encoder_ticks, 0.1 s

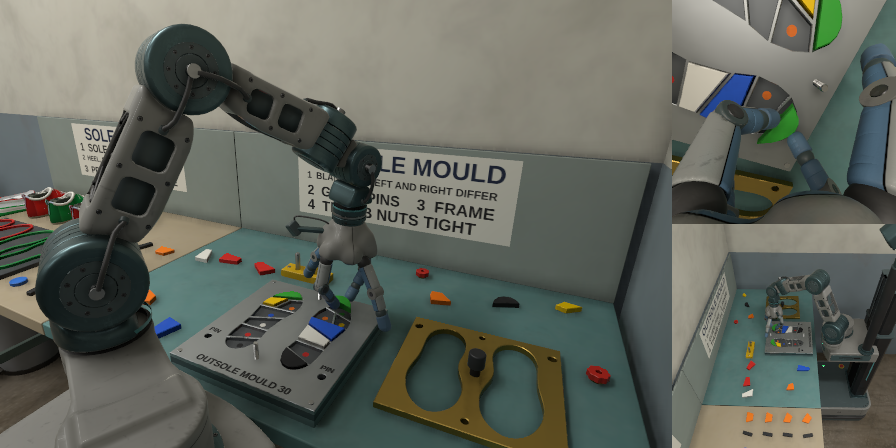R joints -62 95 22 103 -8 55 -3, 478 -29 60, 3 8 -100, 92 -39 0, 19, tips 0 -19 157, 106 0 152, 0 19 157, -107 0 151. Torso joints 516. Base. Camera -133 -315 450, 84 42 -34, 44 -90 0
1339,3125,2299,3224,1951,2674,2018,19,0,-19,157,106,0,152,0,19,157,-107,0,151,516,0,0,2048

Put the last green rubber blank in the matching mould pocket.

1317,3100,2309,3222,2028,2661,2000,4,0,-16,156,108,0,150,0,15,155,-107,0,151,516,0,0,2048
